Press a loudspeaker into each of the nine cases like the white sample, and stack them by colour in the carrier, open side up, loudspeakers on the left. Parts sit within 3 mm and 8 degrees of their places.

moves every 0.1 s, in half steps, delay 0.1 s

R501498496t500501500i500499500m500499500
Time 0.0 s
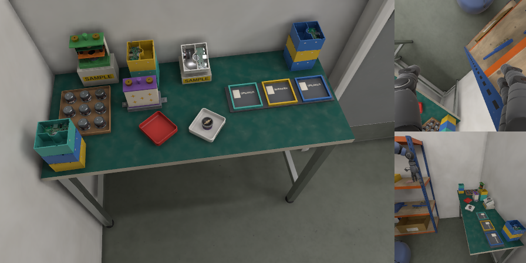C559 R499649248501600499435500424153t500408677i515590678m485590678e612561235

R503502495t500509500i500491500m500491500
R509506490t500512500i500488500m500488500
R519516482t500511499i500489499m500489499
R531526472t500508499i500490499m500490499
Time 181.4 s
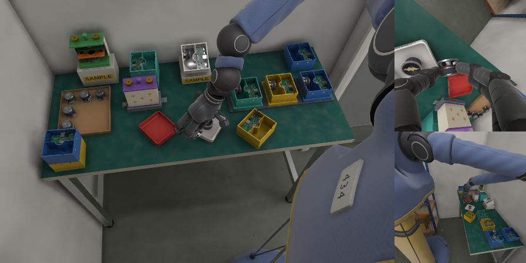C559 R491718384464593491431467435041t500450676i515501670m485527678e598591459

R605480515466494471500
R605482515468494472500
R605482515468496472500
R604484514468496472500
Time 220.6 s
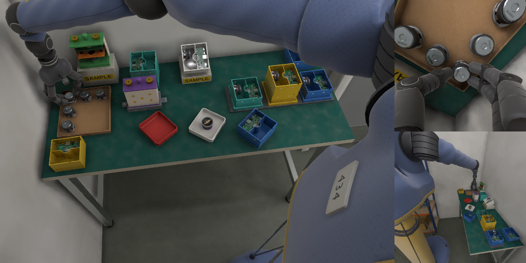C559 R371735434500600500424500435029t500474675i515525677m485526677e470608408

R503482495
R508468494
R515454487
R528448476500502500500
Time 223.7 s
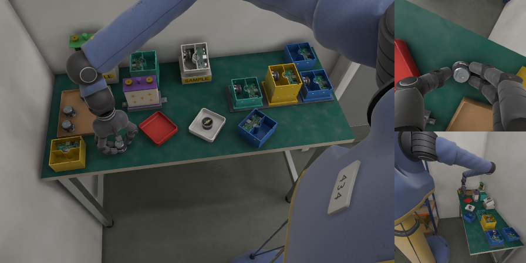C559 R426736382500600500411500454035t500471676i515527677m485528677e508609440

R501458494507492514500t500496501m500504501
R504452491511488525500i500502501
R503456486516482535500t500498500
R504466484522478544500t500499500e559494528
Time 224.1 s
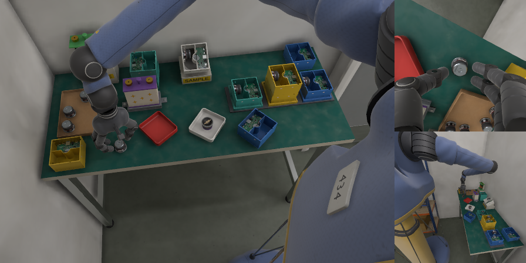C559 R426729381490599504414493449046t500465677i515533678m485534678e513606443

R503476480525476549500e566504526
R504486482526478545500
R505494487523484534500
R503500488518488527500
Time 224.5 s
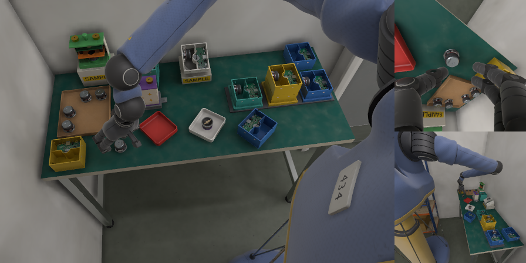C559 R426724378458589516428478434047t500465676i515534678m485534678e524606448

R500502490516488526500e561530510
R502502490517490525500e560534508
R504502493516492520500
R501504494512494517500
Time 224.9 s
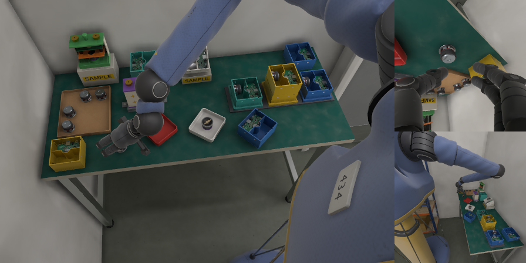C559 R425724376441578523438475425047t500465676i515534678m485534678e533612450

R499506494510494517500
R501506494510494517500
R501506494513494515500
R501506496513494515500
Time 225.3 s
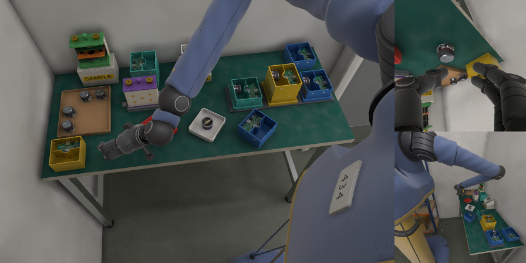C559 R425725375432569526444475421047t500465676i515534678m485534678e534613450

R499508496512494517500e456520477
R499510496514494518500e459536472
R501512494517494516500e463550467
R501510494517496516500e469558464
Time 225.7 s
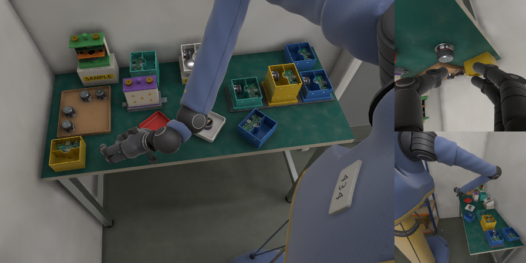C559 R425727375424559528450476417047t500465676i515534678m485534678e526616446

R500510492514496518500e480564464
R500512492515496516500e490564465
R501510494513498513500e495556470
hold
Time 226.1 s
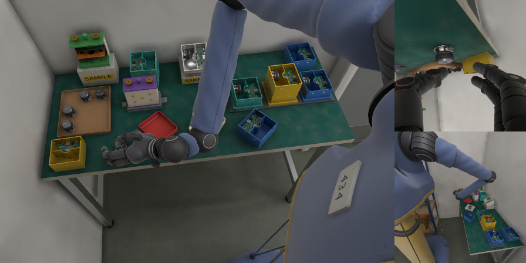C559 R425729374418548531455480413047t500465676i515534678m485534678e522628439

R501500496503500505500
hold
hold
hold
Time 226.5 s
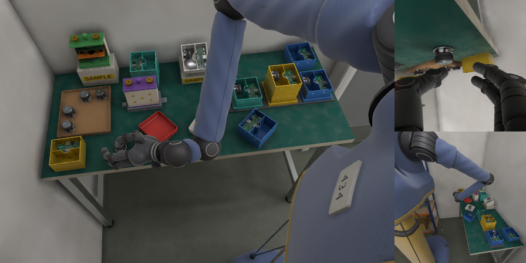C559 R425730374416544532456481412047t500465676i515534678m485534678e521632436

hold
R499496498
hold
R499496496
hold
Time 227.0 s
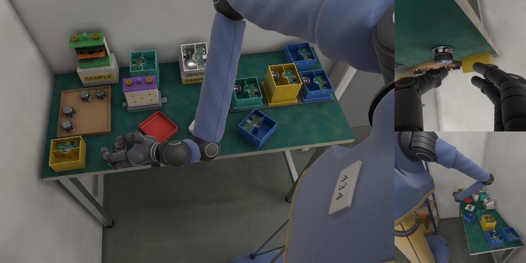C559 R424729374416544532456481412047t500465676i515534678m485534678e521632436

hold
Rt500493500i500497500m500497500
Rt500487501i500494501m500493500
Rt500487501i500490498
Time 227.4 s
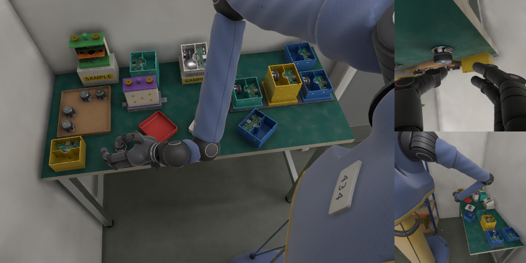C559 R424729374416544532456481412049t500461677i515532678m485533678e521632436

Rt500487501i500490498
Rt500487500i500490497m500498500
Rt500487499i500490497
Rt500490499i500490497
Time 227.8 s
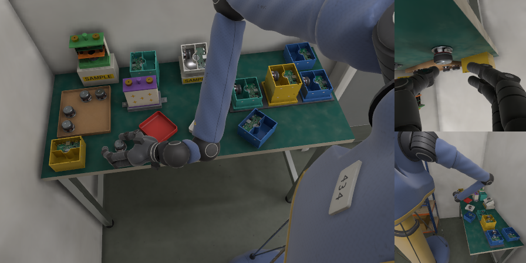C559 R424729374416544532456481412058t500444678i515521676m485527678e521632436

Ri500490496
Ri500491496
Ri500491496
Ri500492497
